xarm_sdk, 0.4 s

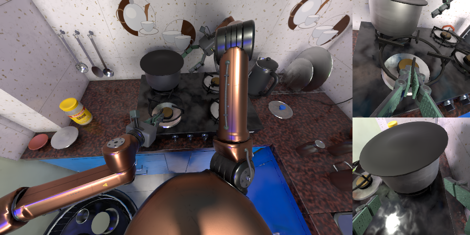R 583 -585 224, 43 66 -61, 84 -55 0, 138. L 459 -249 177, 30 -82 -49, -94 -34 0, 4. Camera 183 -54 667, 37 -41 -83, -75 -66 0
right.set_servo_cartesian([582.6, -585.3, 223.8, 180.0, -52.2, 56.8])
right.set_gripper_position(850)
left.set_servo_cartesian([459.5, -249.4, 177.0, 179.6, -60.6, -69.6])
left.set_gripper_position(28)

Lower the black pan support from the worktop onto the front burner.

right.set_servo_cartesian([582.4, -585.0, 224.3, 180.0, -52.2, 56.9])
left.set_servo_cartesian([459.4, -248.7, 167.5, 179.8, -59.5, -69.3])
left.set_gripper_position(0)
